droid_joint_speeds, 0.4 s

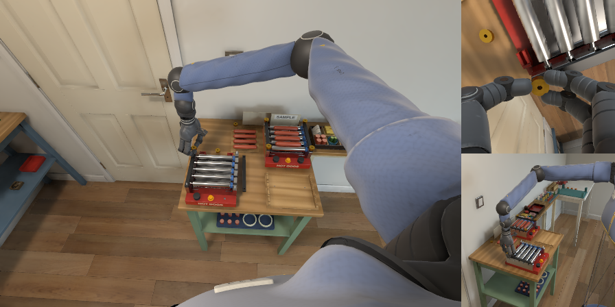R joints 83 24 -104 87 -73 -6 23, 799 -77 101, 0 0 -100, -65 76 0, 12, tips 0 -19 159, 15 17 160, -15 15 160. Torso joints 878. Base. Head -19 51. Camera 132 -30 868, 59 -20 -78, -33 -94 0

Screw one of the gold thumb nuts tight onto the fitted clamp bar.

[-0.14, 0.03, 0.23, -0.01, -0.16, -0.14, 1.83, 1.00, 0.000, 0.000, 0.000, 0.000, 0.000, 0.000, 0.000, 0.000, 0.000, -0.001, 0.000, 0.000, 0.000, 0.00, 0.00]
